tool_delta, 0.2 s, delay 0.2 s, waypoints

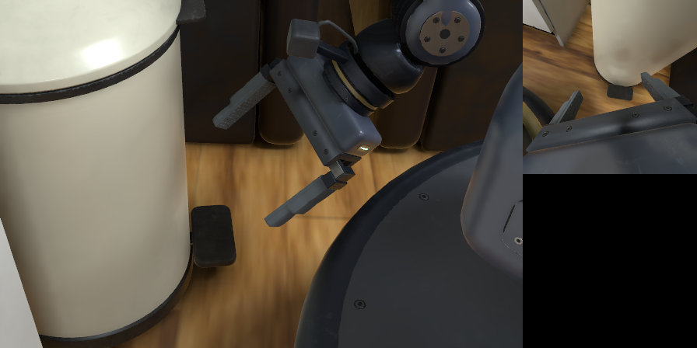R 9 447 497, -69 72 -9, -46 -33 83, 110. Camera 648, 3 68 73, 100 -4 0

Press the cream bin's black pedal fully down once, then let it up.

done
